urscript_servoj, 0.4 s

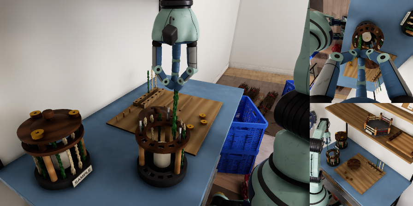R joints -43 -12 103 -8 82 54, 260 204 1104, -1 -2 -100, 98 -19 -1, 2, tips 0 -10 147, 4 3 145, -10 6 147. Torso joints 154. Base. Camera 103 558 1258, 44 -77 -47, -87 -50 0
servoj([-0.7479, -0.2071, 1.7931, -0.1431, 1.4319, 0.9512])
rq_move(251)
set_thumb([0.000, -0.010, 0.147])
set_index([0.004, 0.003, 0.145])
set_middle([-0.010, 0.006, 0.147])
set_torso([0.154])
set_base([0.000, 0.000, 0.0000])

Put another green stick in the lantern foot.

servoj([-0.7825, -0.1768, 1.7953, -0.1393, 1.4019, 1.0065])
rq_move(255)
set_thumb([0.000, -0.004, 0.144])
set_index([0.002, 0.002, 0.144])
set_middle([-0.004, -0.003, 0.142])
set_base([0.000, 0.000, 0.0002])
